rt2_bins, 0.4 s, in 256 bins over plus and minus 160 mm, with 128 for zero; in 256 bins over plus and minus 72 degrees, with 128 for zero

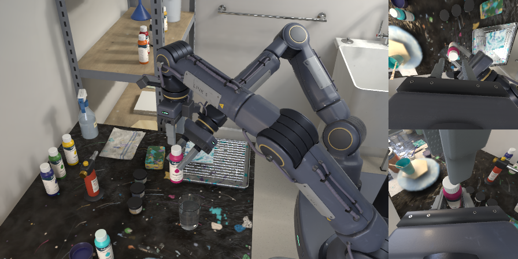R 555 -11 971, 53 64 -56, 77 -64 0, 37. L 554 -11 1069, 0 0 -100, -24 -97 0, 43. Camera 401 688 1642, 12 -78 -61, -99 -16 2

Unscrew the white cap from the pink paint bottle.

0 128 128 128 128 128 128 189 128 127 101 128 128 128 165
